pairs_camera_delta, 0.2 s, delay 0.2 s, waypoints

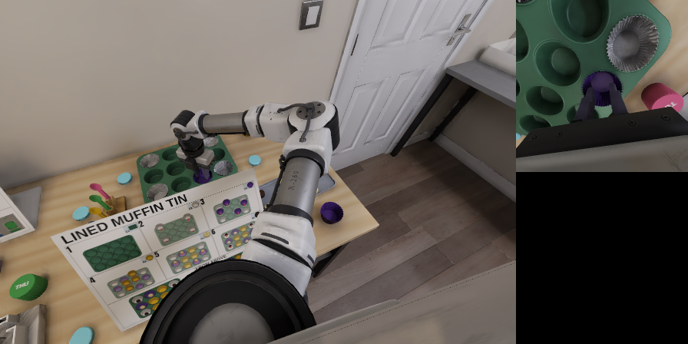R -200 7 786, 0 61 79, 94 26 -20, 25. Base. Head -16 52. Camera 669, 0 -61 -79

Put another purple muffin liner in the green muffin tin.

position x=+40 y=-26 z=-18 rotation rx=-0.3 ry=+0.6 rz=+0.0 | base forward=+0 left=+0 turn_left=+0.0
